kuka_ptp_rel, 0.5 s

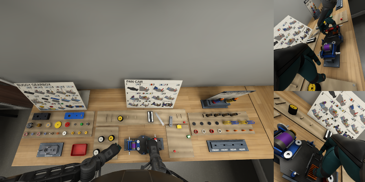R joints -42 32 -51 120 -52 -59 77, 105 -94 60, -4 1 -100, 100 1 -4, 30, tips 12 15 123, 15 76 125, 7 44 74, -10 40 66. L joints -18 69 -73 135 -33 -36 51, 81 144 110, 0 0 -100, -58 81 0, 17, tips 15 -24 124, 15 -70 125, 6 -43 74, -10 -40 66. Torso joints 658. Base. Head 0 69. Camera 216 0 888, 36 0 -93, 0 -100 0

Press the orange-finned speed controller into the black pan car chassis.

R: PTP_REL {A1 -0.87, A2 0.65, A3 -0.01, A4 2.55, A5 0.31, A6 -1.17, A7 -1.32}
R: GRIP(23.4)
R: SET_thumb({thumb_x 2.9, thumb_y 3.1, thumb_z 0.9})
L: PTP_REL {A1 0.05, A2 -0.02, A3 0.00, A4 0.07, A5 0.10, A6 -0.05, A7 -0.09}
